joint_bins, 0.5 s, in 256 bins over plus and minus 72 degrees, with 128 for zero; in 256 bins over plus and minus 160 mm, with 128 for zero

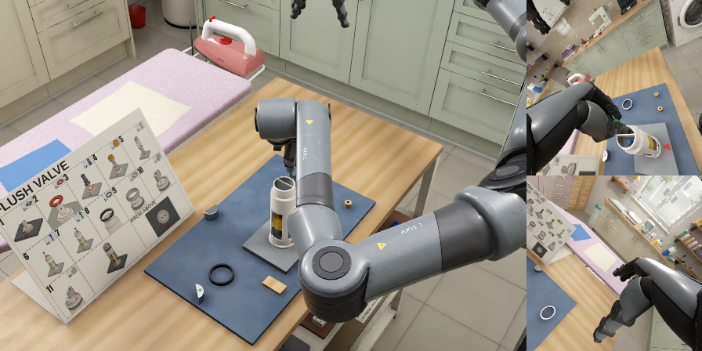R joints 61 72 -27 97 -109 89 -148, 585 -231 1302, 0 0 -100, 100 0 0, 96, tips 17 -13 122, 29 106 123, 6 107 125, -18 107 121. L joints 56 61 -53 118 87 -58 -11, 520 49 1108, 1 -1 -100, -27 96 -1, 4, tips 16 -36 123, 24 -56 125, 6 -57 124, -13 -42 58. Torso joints 786. Base. Camera 143 916 1940, 34 -65 -68, -89 -45 0

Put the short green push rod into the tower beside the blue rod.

128 128 128 128 128 128 128 255 128 128 128 128 128 128 128 128 128 128 128 128 127 129 128 127 128 129 125 0 128 128 128 128 128 128 128 128 128 128 127 129 128 128 128 128
